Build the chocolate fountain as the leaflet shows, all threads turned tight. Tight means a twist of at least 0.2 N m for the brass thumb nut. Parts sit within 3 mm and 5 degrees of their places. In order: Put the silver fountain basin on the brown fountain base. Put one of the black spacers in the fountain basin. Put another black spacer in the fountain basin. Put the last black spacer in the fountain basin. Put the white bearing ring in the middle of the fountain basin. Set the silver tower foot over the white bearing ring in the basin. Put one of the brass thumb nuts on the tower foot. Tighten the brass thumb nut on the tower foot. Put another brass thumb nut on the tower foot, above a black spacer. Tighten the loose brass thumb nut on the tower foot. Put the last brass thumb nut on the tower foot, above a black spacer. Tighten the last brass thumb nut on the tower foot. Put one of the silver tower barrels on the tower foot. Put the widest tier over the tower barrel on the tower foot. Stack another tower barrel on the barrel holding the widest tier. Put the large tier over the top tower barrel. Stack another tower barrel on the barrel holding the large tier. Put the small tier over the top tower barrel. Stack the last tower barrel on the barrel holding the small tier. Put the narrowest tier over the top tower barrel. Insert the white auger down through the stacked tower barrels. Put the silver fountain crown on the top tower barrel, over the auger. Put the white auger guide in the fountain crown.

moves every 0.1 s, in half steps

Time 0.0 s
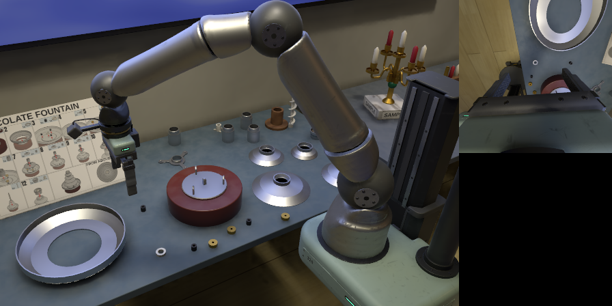C533 R437652450500600500451500587110e520558440

R500500500500500500460
R496510496503500503460
R490524491509500505460
R482540481516500509460
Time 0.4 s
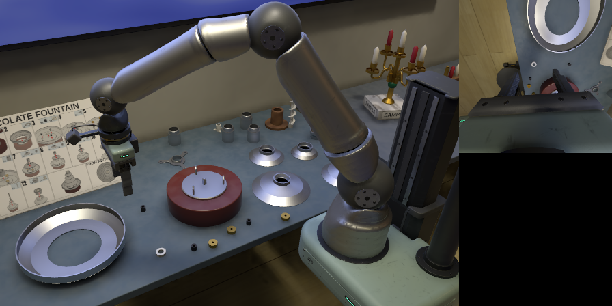C533 R435656449497600505451495587070e519559438

R473556476523500513460
R467568471526500515500
R465572467528500517500
R465572467531500517500
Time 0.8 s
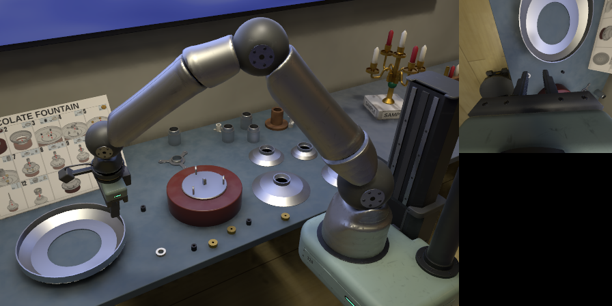C533 R428671442486596525453472584030e512563428

R464572465532500518500
R464574465531500519500
R464574465529500518500
R464572465531500517500
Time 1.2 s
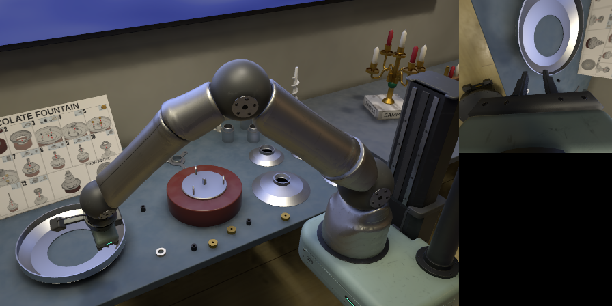C533 R420687435475585546458448574030e503574408

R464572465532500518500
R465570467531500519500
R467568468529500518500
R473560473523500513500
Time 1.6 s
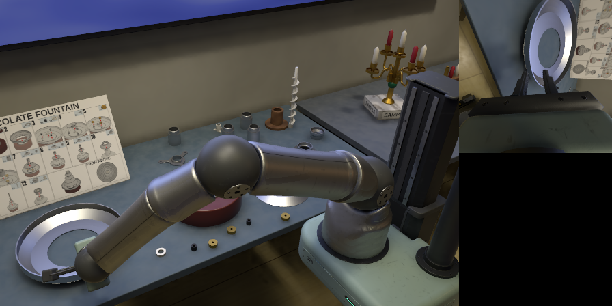C533 R413703428465569563466428560030e498596384

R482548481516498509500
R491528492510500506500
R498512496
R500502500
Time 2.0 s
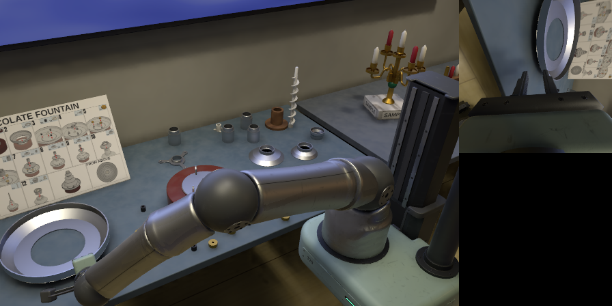C533 R411708426463564567469423556030e498607377

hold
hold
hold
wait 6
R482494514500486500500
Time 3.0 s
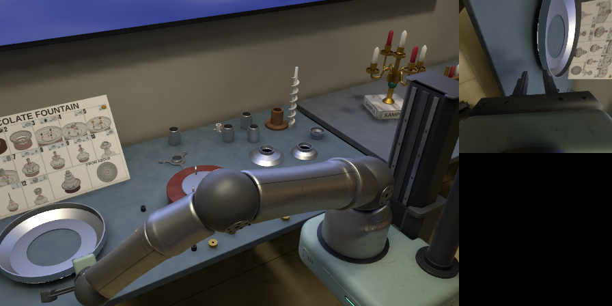C533 R411708426463564567469423556030e498607377

R466490526500472500500
R468498528500472500500
R476508519499478499500
R485508511500486500500
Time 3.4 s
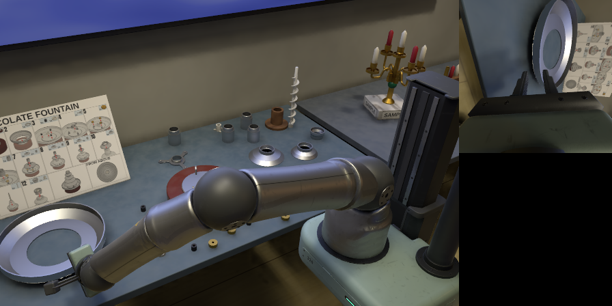C533 R405707431451565559458424549030e497607378

hold
R501500499500500500500
hold
hold
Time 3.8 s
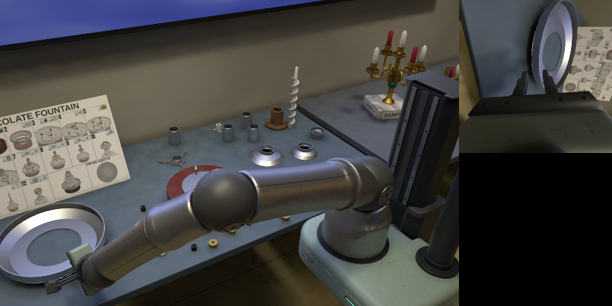C533 R404708432450564558457424548030e497608378

hold
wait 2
R489510509
R480522520499500501500
R476530527
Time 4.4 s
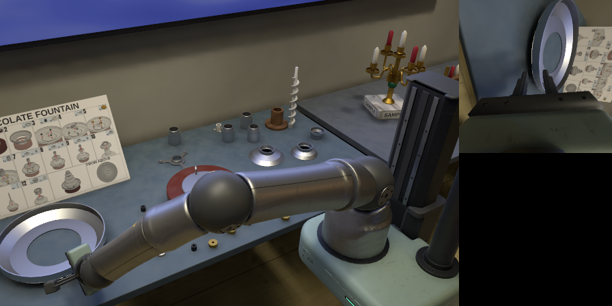C533 R402710434450564558458424549030e495611380

R477530525
R480526522
R484518518
R492508509
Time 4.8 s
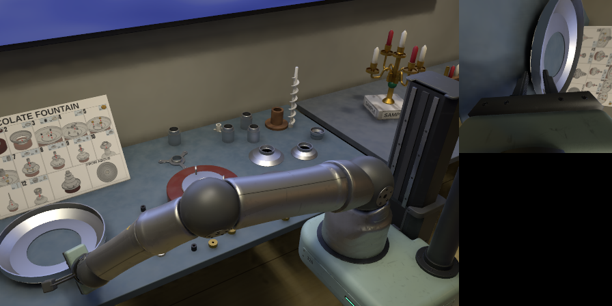C533 R398716439449564557458424549030e491617384

hold
R500500500
hold
R500500500500500500478
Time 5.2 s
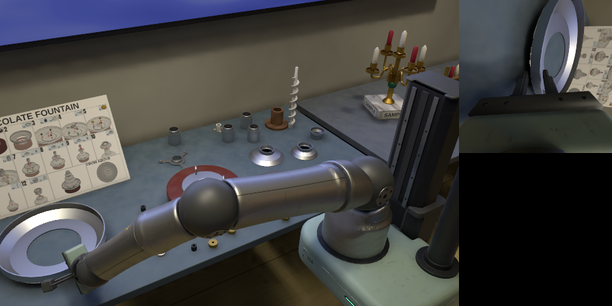C533 R397716439449564557458424549030e490617384

hold
hold
hold
R500502500500500503500
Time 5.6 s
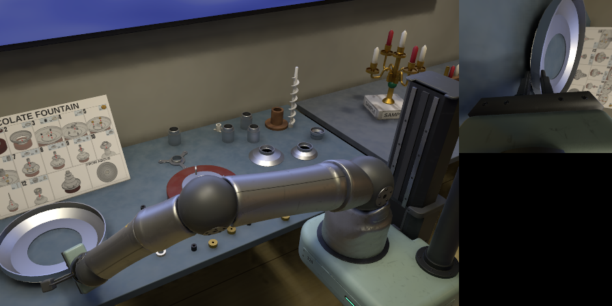C533 R397716439450565557457424548018e490616385

hold
hold
R500486500496502499500
R500470503490502494500
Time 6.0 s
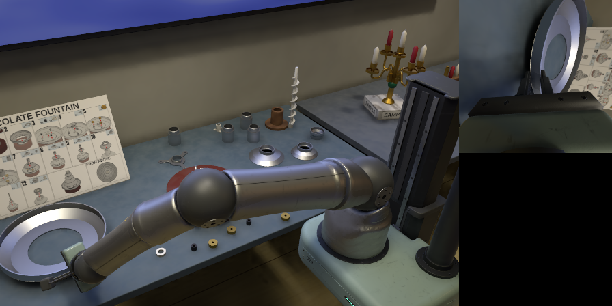C533 R397715439452568555454427551018e489614387

R499448504482502490500
R499434501479502484500
R497424500478502480500
R499418499476500479500
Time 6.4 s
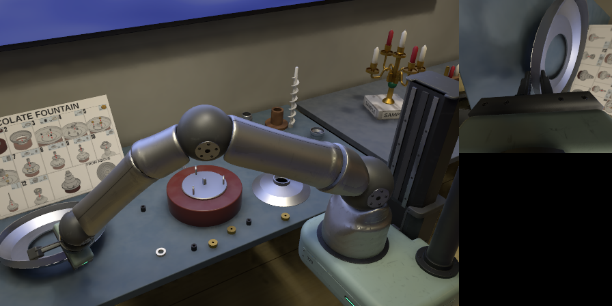C533 R398701439464584542445445563017e488596410

R501418496475500480500
R502422494476500482500
R504428493476500482500
R504430490475500480500
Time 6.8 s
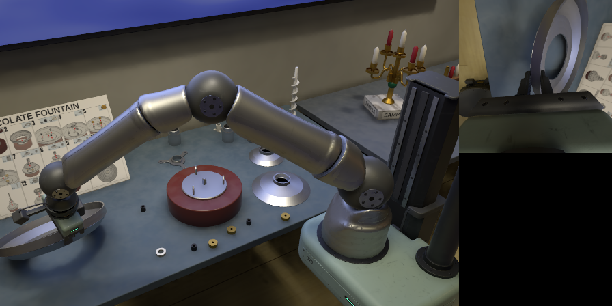C533 R399685437480595522437470572017e491588430

R508430488475500480500
R510432485475500480500
R512434484478500480500
R510436482478500480500
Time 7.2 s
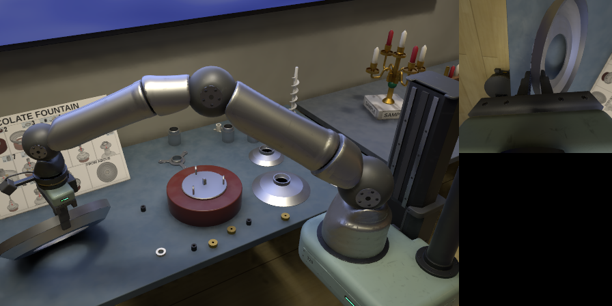C533 R402673435497600504435495575017e491589439

R512440481476498482500
R515442484476500482500
R521430494484504485500
R526422510491510492500
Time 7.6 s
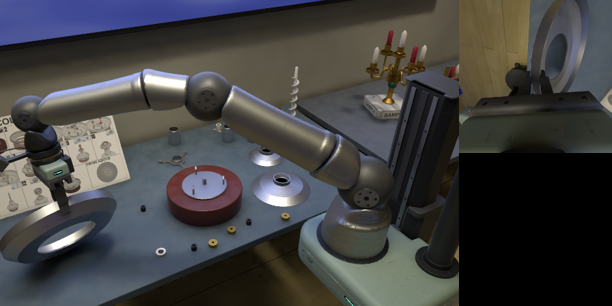C533 R406658432513598484437520575017e489593442

R541428539496518499500
R556446563500526500500
R567456575503532500500
R568460574504532501500e575424536
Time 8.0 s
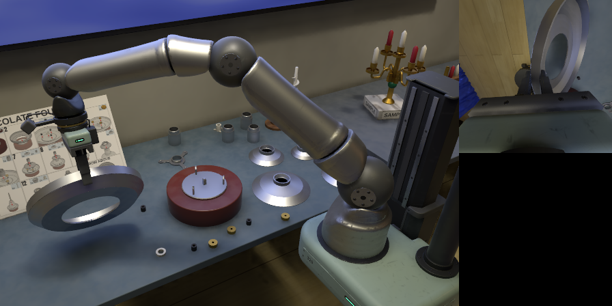C533 R419647445510598480455522586017e501578450

R567462575503530503500
R567462575501530501500
R567462575503532500500
R566462574503532500500
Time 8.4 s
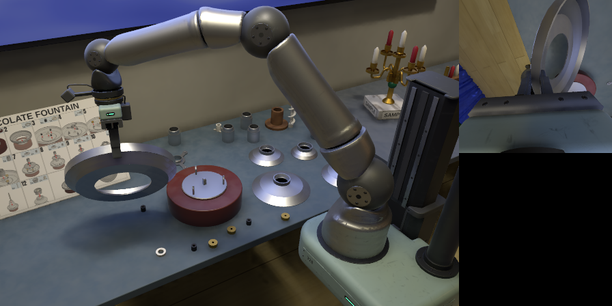C533 R434640462504598479477522595017e517565456

R567462575503530500500
R567462575503530500500
R567462575503530500500
R567464575503532500500
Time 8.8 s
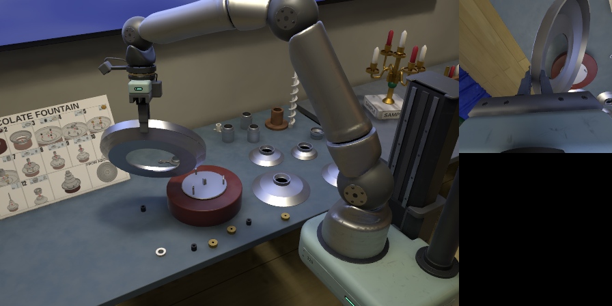C533 R449632478499598478500522598017e530557457

R567464578503532500500
R567466575503530500500
R569478577504530498500
R569494577504532498500
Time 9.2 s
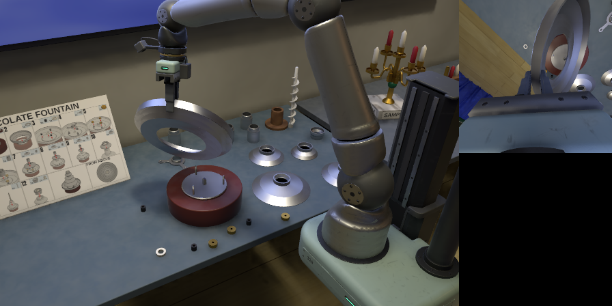C533 R462627493495598479521522595017e540552457

R566516577503532500500
R564536573501530499500
R561546567503526497500
R555546559503524497500
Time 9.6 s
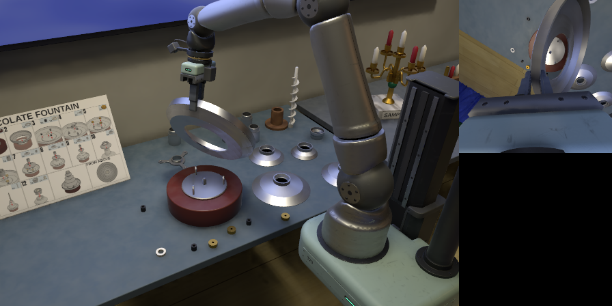C533 R478636511490598481545521587017e545551460

R535542539501516499500e507506522
R518538519501508499500
R506522505
hold
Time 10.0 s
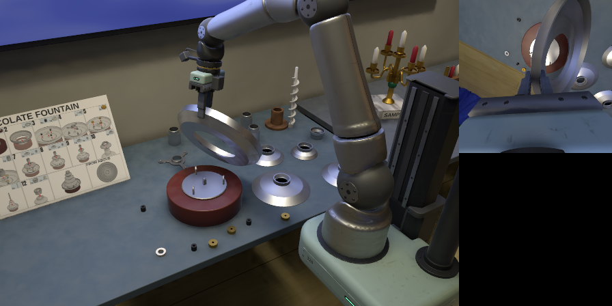C533 R482643515488598482550522584017e545552463

hold
hold
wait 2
R500496500503500497500
hold
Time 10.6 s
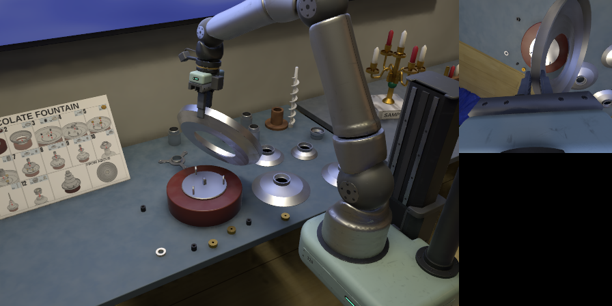C533 R481643514489598482550521584017e545552463

hold
R501496501503500500500
hold
R501496501
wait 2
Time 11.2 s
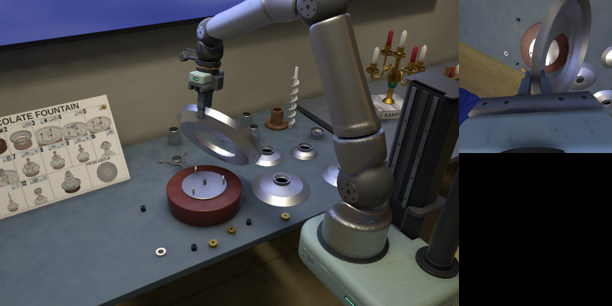C533 R481643515489598482550521584017e545552463

R495508488505500497500
R487520475508500494500
R481526464509500492500
R478532459514500491500
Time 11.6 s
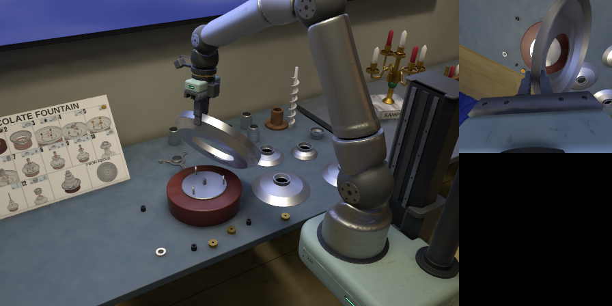C533 R479647511491599486551517585017e543552461

R472536454522500487500
R469540451527500481500
R470544452530500478500
R472548456531500480500
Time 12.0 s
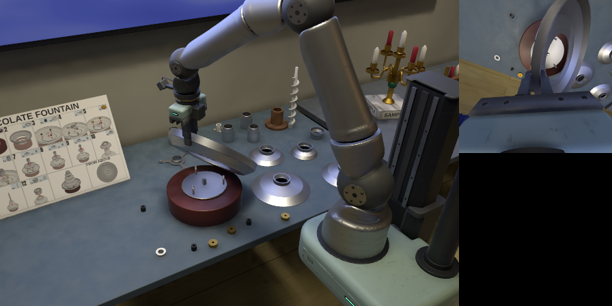C533 R472658499505600505552493585017e535553455

R473552461531498480500
R476556463530498481500
R480560469530500481500
R483560474529500480500
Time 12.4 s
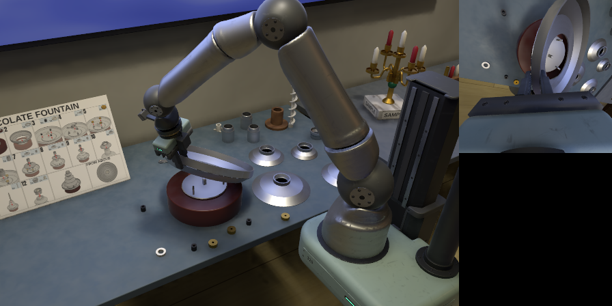C533 R467671491518594527549467581017e521559447

R486550480523500483500
R492536485519500487500
R497516492
R500502497
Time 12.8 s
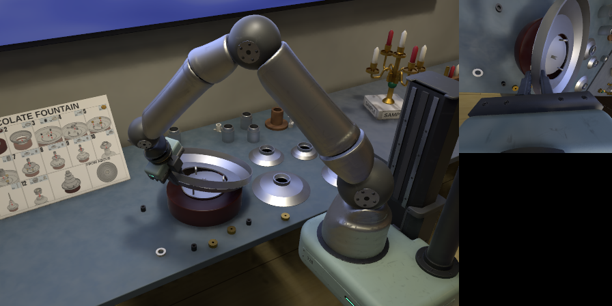C533 R465679488527588539545453576017e511565442

hold
hold
hold
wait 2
R500510500507500495500
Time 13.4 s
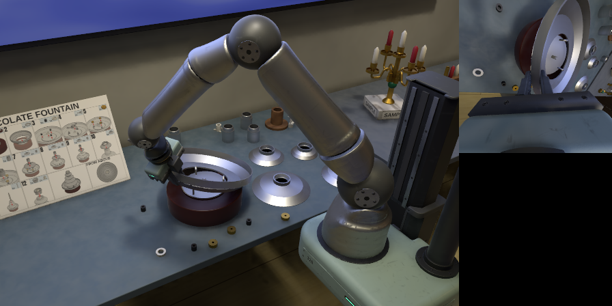C533 R465679488526588539545453576017e511565442

R499524499512500492500
R494532495518500489500
R494536492518500489500
R495544490520498486500
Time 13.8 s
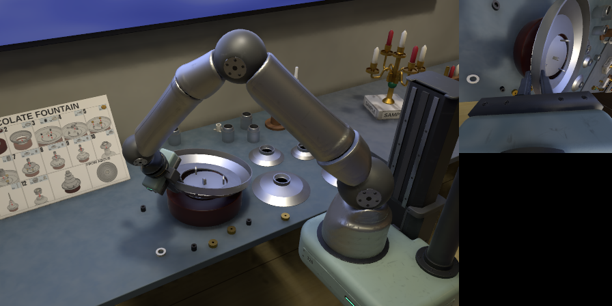C533 R464687487532582548542443570017e503572438

R494550489522498484500
R495544490520500486500
R497532495516500490500e469542483
R500520497511500494500e481528491
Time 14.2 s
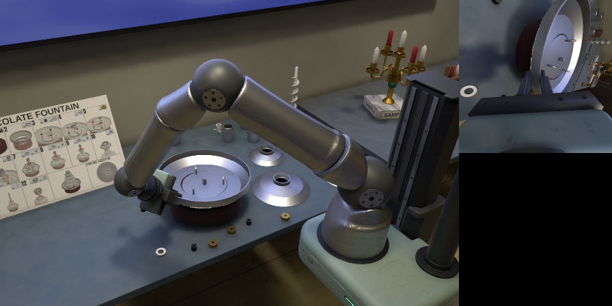C533 R463696485539571558536430562017e493584432

R500514497508500494500
hold
R500500500
hold
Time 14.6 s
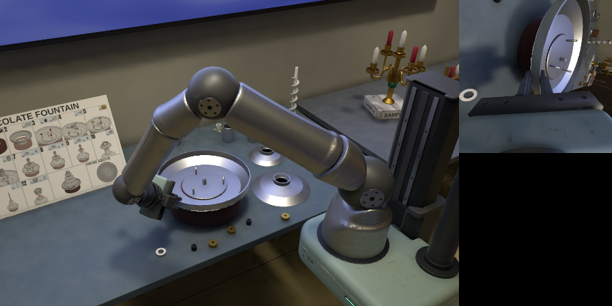C533 R463698485540569560535428560017e491586431

hold
R501502501500500500513
hold
hold
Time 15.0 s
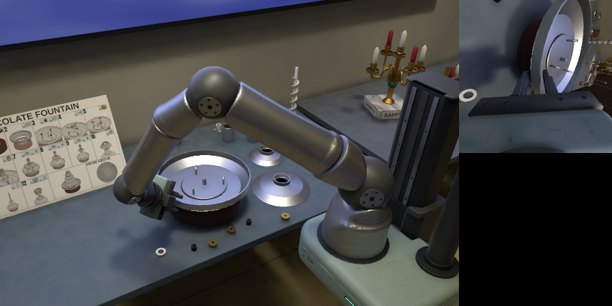C533 R463699485540569560535428560030e492586431

hold
hold
hold
R492486488500500500510
R483470477
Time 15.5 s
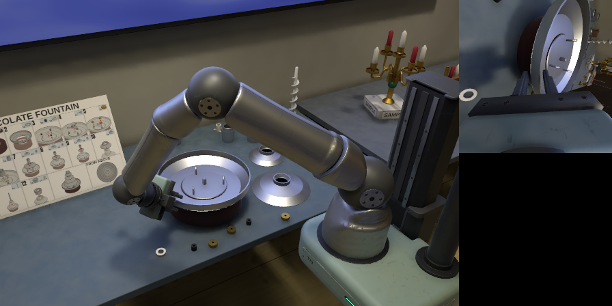C533 R462698484540569560535428560030e492586431

R476448473499498501500
R470438479496496502500
R453462490485488508500
R435496501477480514500
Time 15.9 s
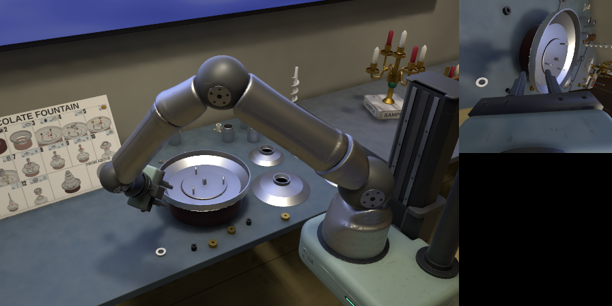C533 R455687480535573558534432565040e496580431

R431518511473476516500
R436528513471476515500
R443536519470476513500
R451540526468474512500
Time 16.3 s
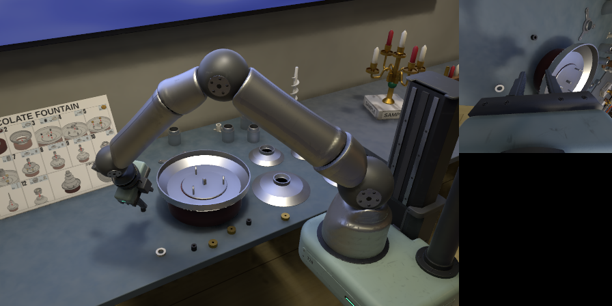C533 R440693483517588545527452583040e496581441

R461540532468474512500
R470540537468476509500
R477540544466476508500
R486540552468474506500
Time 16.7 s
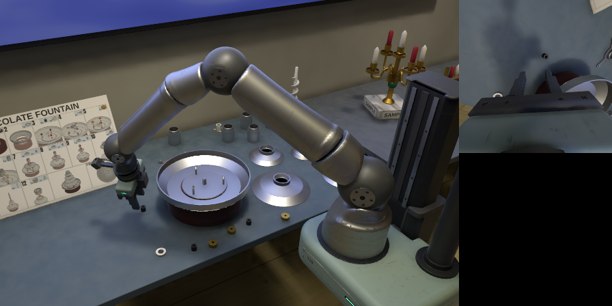C533 R433701491504597524512475596040e498586459

R495538554469476505500
R500538551470478503500
R501534541476482503500
R500530527483488501500
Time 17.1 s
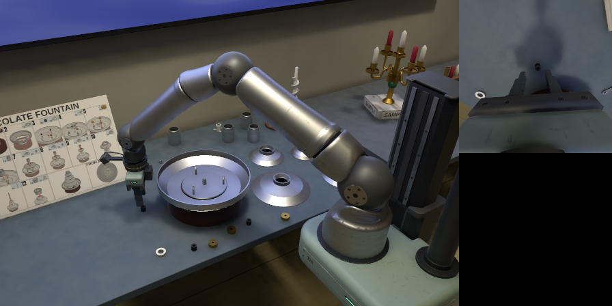C533 R432709502499600504496496600040e502596479

R501518511
hold
hold
hold
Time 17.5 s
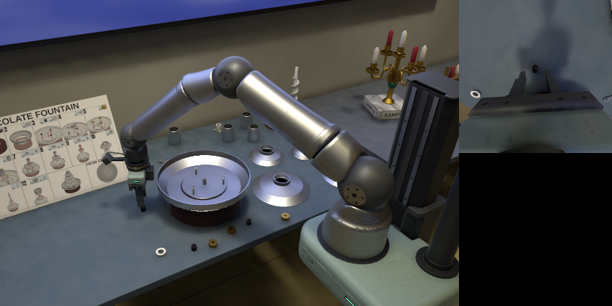C533 R432711503499600500493500600040e502599481

hold
hold
hold
R500512500
R501524499
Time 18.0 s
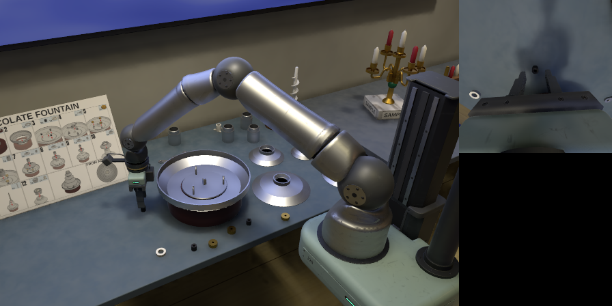C533 R433713503500600500493500600040e502600481

R500532500499498499500
R500532500e496524510
R500526500500500500500e498518509
R500518500
